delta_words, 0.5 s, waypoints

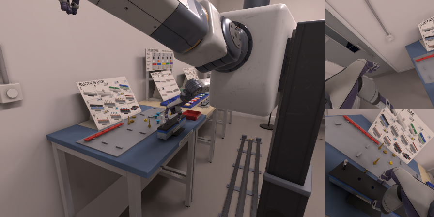R 60 343 932, -1 100 -2, -87 0 49, 44, tips 15 17 124, 24 76 125, 6 76 125, -10 42 56, -22 42 51. L -184 -121 509, 0 100 0, 98 0 -20, 96, tips 15 12 123, 21 -106 124, 4 -106 125, -13 -107 122, -28 -104 102. Base. Camera 1257, 0 28 96, 100 -1 0

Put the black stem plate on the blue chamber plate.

R down 1 tipaway 0 open 14t500491500i500509500m500509500r500500501l501499501 L right 0 B500500500
